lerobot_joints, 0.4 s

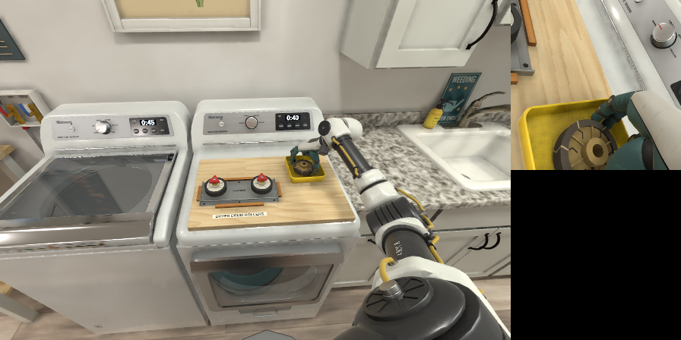R joints 27 53 73 67 -72 -33, 505 -560 1015, 4 -2 -100, 95 31 3, 80, tips 15 -1 124, 24 94 125, 6 94 125, -10 41 59, -22 40 54. Torso joints 431. Base. Head -33 40. Camera 64 -53 1544, 64 -41 -65, -54 -84 0
{"j1.pos": 27.4, "j2.pos": 53.2, "j3.pos": 73.4, "j4.pos": 66.6, "j5.pos": -72.3, "j6.pos": -32.6, "grip.pos": 84, "thumb_x.pos": 15.2, "thumb_y.pos": -0.9, "thumb_z.pos": 124.3, "index_x.pos": 24.1, "index_y.pos": 94.5, "index_z.pos": 125.4, "middle_x.pos": 6.3, "middle_y.pos": 94.3, "middle_z.pos": 125.3, "ring_x.pos": -9.8, "ring_y.pos": 41.4, "ring_z.pos": 59.2, "little_x.pos": -21.8, "little_y.pos": 40.4, "little_z.pos": 54.1, "t1.pos": 431.3, "forward.pos": 0.0, "left.pos": 0.0, "turn_left.pos": 0.0, "pan.pos": -32.8, "tilt.pos": 40.1}

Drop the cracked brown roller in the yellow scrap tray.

{"j1.pos": 28.4, "j2.pos": 55.1, "j3.pos": 76.0, "j4.pos": 67.4, "j5.pos": -74.8, "j6.pos": -30.0, "grip.pos": 89, "thumb_x.pos": 15.2, "thumb_y.pos": -3.7, "thumb_z.pos": 124.3, "index_x.pos": 24.1, "index_y.pos": 97.3, "index_z.pos": 125.4, "middle_x.pos": 6.3, "middle_y.pos": 97.1, "middle_z.pos": 125.3, "ring_x.pos": -9.8, "ring_y.pos": 40.8, "ring_z.pos": 64.2, "little_x.pos": -21.4, "little_y.pos": 39.7, "little_z.pos": 58.3, "t1.pos": 431.3, "forward.pos": 0.0, "left.pos": 0.2, "turn_left.pos": 0.0, "pan.pos": -32.8, "tilt.pos": 40.1}
